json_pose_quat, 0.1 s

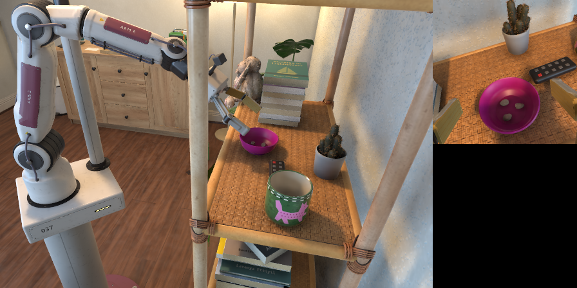R 427 515 1209, 67 51 -54, 61 -79 0, 128. Camera 996 21 1596, -71 47 -53, 54 84 2
{"arm": {"position": [0.427, 0.515, 1.209], "rotation": [0.153, -0.832, -0.283, -0.453], "gripper": 0.128}}

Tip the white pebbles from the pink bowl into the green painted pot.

{"arm": {"position": [0.430, 0.517, 1.204], "gripper": 0.124}}
